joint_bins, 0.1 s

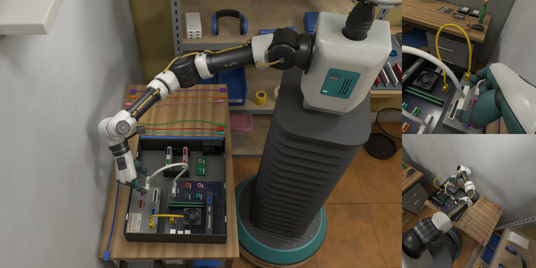R joints 6 68 67 109 -71 -34, 385 -547 177, -11 43 -90, 97 24 0, 29, tips 17 17 124, 17 77 126, 6 45 63, -10 43 56, -22 41 51. Torso joints 445. Base. Camera 869 -213 1215, -57 -16 -81, -26 96 0

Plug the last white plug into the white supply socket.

133 122 121 123 125 125 37 128 128 128 128 128 128 128 128 128 128 128 128 128 128 128 128 128 128 128
